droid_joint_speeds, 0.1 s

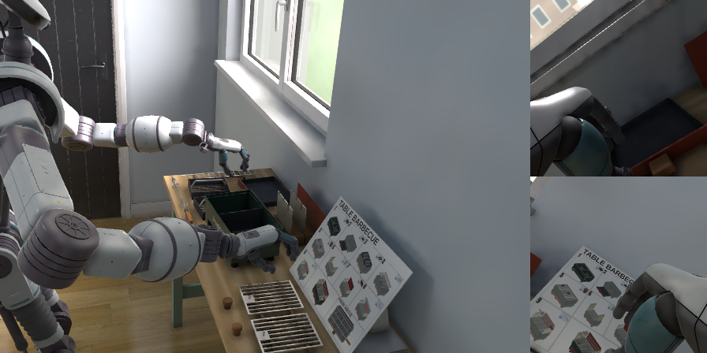R joints 27 79 -49 114 -27 -36 106, 646 -460 186, 61 -3 -79, 79 -3 61, 46, tips 22 24 153, 30 90 155, 6 90 155. L joints 36 38 -32 94 15 -49 37, 802 289 108, 33 0 -94, -94 0 -33, 36, tips 22 -30 153, 30 -86 155, 6 -86 154. Torso joints 561. Base. Camera 43 -1601 1053, 38 82 -43, 92 -39 7

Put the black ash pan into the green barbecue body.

[0.00, 0.00, 0.00, 0.00, 0.00, 0.00, 0.00, 0.76, 0.000, 0.032, 0.000, 0.000, -0.010, 0.000, 0.000, 0.000, 0.000, 0.14, -0.23, -0.11, -0.33, 0.00, 0.03, -0.09, 0.70, 0.000, 0.000, 0.000, 0.000, 0.000, 0.000, 0.000, 0.000, 0.000, -0.001, 0.000, 0.000, 0.00]
